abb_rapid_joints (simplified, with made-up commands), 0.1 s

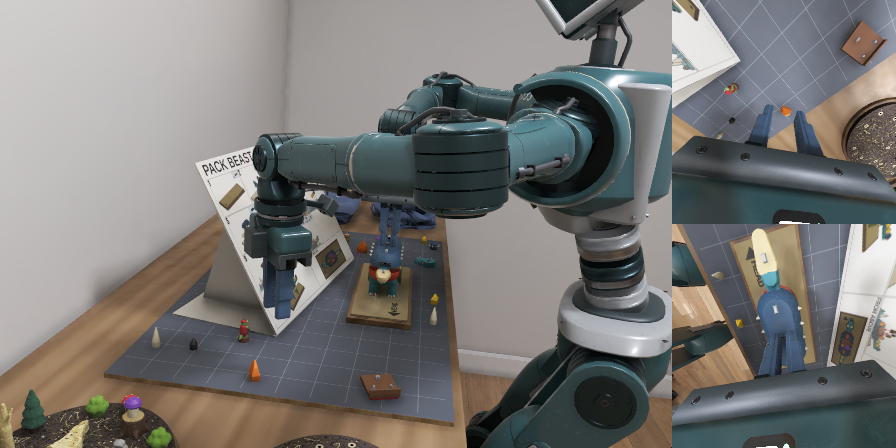R joints 93 5 -98 104 -89 82 -11, 337 60 123, 0 0 -100, 95 33 0, 8. L joints 105 86 -113 115 -92 82 -95, 358 411 110, 0 -1 -100, -83 56 0, 30. Torso joints 405. Base. Camera -64 1092 461, 43 -86 -28, -89 -46 7
T_ROB_R: MoveAbsJ [92.9,5.2,-97.8,103.9,-89.3,81.8,-10.6], v10, fine, tool0;
T_ROB_R: g_MoveTo 8.2;
T_ROB_L: MoveAbsJ [104.7,86.4,-113.3,115.0,-92.4,81.8,-95.5], v10, fine, tool0;
T_ROB_L: g_MoveTo 30.2;
Set_torso [404.7];
Set_base [0.0,0.0,0.0];

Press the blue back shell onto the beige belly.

T_ROB_R: MoveAbsJ [92.2,5.1,-98.4,103.6,-89.9,81.3,-10.9], v40, fine, tool0;
T_ROB_R: g_MoveTo 7.4;
T_ROB_L: MoveAbsJ [104.7,86.3,-113.3,114.9,-92.3,81.8,-95.5], v10, fine, tool0;
